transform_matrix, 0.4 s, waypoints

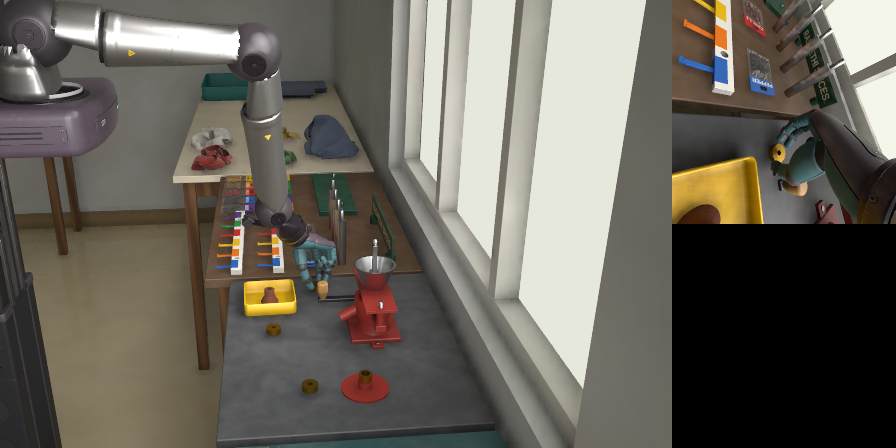R 527 207 24, 15 -13 -98, 62 78 0, 29, tips 15 25 124, 24 70 125, 6 69 125, -10 40 66, -21 39 60. Base. Camera 423 -1215 751, 10 92 -38, 99 -10 0
matrix: -0.769 0.621 0.153 0.527 0.608 0.784 -0.125 0.207 -0.197 -0.003 -0.980 0.024; gripper: 0.029; thumb: 0.015 0.025 0.124; index: 0.024 0.070 0.125; middle: 0.006 0.069 0.125; ring: -0.010 0.040 0.066; little: -0.021 0.039 0.060
base: 0.000 0.000 0.000

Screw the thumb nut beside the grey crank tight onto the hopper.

matrix: -0.767 0.621 0.160 0.526 0.608 0.784 -0.127 0.207 -0.204 0.000 -0.979 0.017; gripper: 0.025; thumb: 0.015 0.024 0.124; index: 0.024 0.064 0.125; middle: 0.006 0.064 0.125
